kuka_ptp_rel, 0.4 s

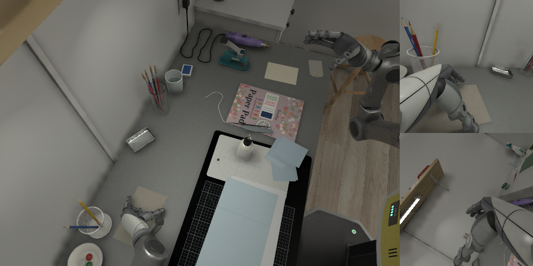R joints 7 31 60 140 -112 71 -93, 436 -398 373, 75 65 13, 65 -76 3, 104, tips 9 -10 133, 25 112 135, 7 113 135, -11 113 131. L joints 48 30 -19 55 -109 51 -160, 817 135 33, 2 -69 -72, -100 -6 3, 74, tips 9 10 133, 16 -112 134, 6 -47 81, -11 -43 71. Torso joints 580. Camera 556 290 964, 17 -45 -88, -94 -35 0

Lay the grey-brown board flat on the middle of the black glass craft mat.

R: PTP_REL {A1 -0.09, A2 -0.11, A3 0.01, A4 -0.09, A5 0.08, A6 -0.11, A7 -0.20}
L: PTP_REL {A1 -1.02, A2 0.59, A3 3.46, A4 -2.69, A5 2.16, A6 1.47, A7 -6.54}
